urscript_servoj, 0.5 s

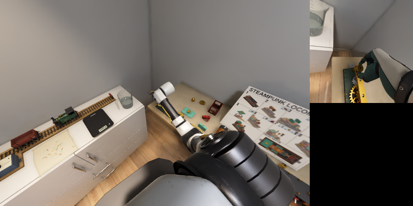R joints 15 24 94 8 -74 26, 513 -412 71, 1 0 -100, 91 -42 1, 13, tips 11 28 124, 17 65 126, 6 45 63, -10 43 56, -22 42 51. Torso joints 435. Base. Head -34 48. Camera 58 -49 677, 55 -38 -75, -57 -82 0
servoj([0.2573, 0.4121, 1.6353, 0.1313, -1.2915, 0.4533])
rq_move(222)
set_thumb([0.011, 0.028, 0.124])
set_index([0.017, 0.065, 0.126])
set_middle([0.006, 0.045, 0.063])
set_ring([-0.010, 0.043, 0.056])
set_little([-0.022, 0.042, 0.051])
set_torso([0.435])
set_base([0.000, 0.000, 0.0000])
set_head([-0.6011, 0.8369])

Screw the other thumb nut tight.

servoj([0.2576, 0.4109, 1.6345, 0.1284, -1.2931, 0.4566])
rq_move(109)
set_thumb([0.014, -0.001, 0.124])
set_index([0.015, 0.095, 0.126])
set_middle([0.006, 0.044, 0.072])
set_ring([-0.010, 0.039, 0.062])
set_little([-0.021, 0.040, 0.058])
set_base([0.000, 0.000, -0.0002])
